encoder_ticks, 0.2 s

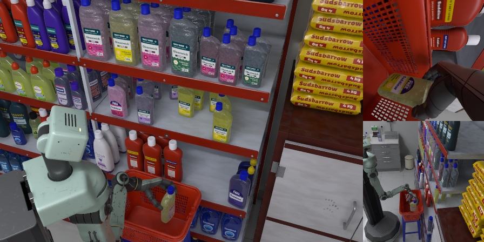R joints -59 4 102 -59 -89 7, 472 247 817, 34 -71 -61, 90 44 0, 83, tips 19 8 149, 28 110 151, 7 111 150, -15 108 145. Torso joints 609. Base. Camera -6 -753 2247, 38 67 -64, 87 -50 0
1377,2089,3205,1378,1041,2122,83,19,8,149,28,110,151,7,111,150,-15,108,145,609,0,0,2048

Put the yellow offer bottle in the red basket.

1384,2131,3070,1357,1000,2254,68,16,37,146,26,96,152,7,97,149,-15,106,145,609,0,0,2048
